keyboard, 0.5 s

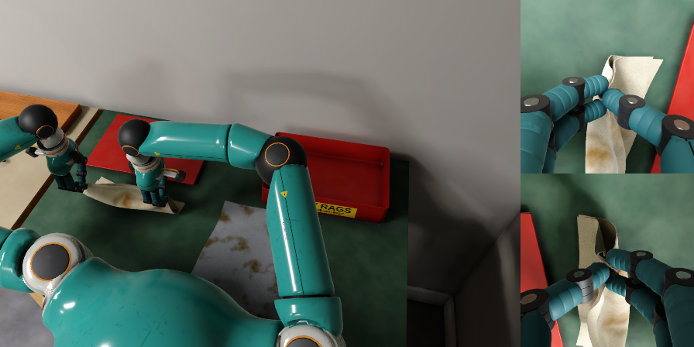R -234 834 655, 3 99 15, -20 16 -97, 0, tips 0 -7 143, 12 7 146, -12 5 147. L -443 836 699, 3 99 15, 20 -15 97, 0, tips 0 5 143, 12 -7 146, -12 -7 146. Base. Camera 924, 1 75 66, 100 -1 0

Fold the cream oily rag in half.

R> a10 f45 s45 k4 j1 z3 thumb 0 -10 2 index 0 11 2 middle 0 13 2 L> a9 f46 s45 k4 j1 z3 thumb 0 12 2 index 0 -11 2 middle 0 -11 3
